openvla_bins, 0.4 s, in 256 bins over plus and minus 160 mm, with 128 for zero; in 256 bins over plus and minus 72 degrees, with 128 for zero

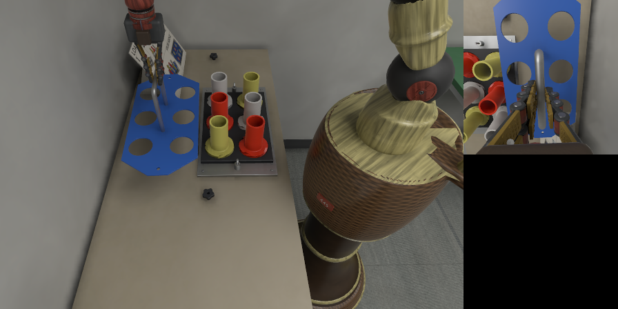R -227 -233 899, -2 63 77, -100 3 -5, 13. Base. Camera 895, 1 -64 -77

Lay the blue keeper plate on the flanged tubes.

190 108 142 128 129 128 14 128 128 128
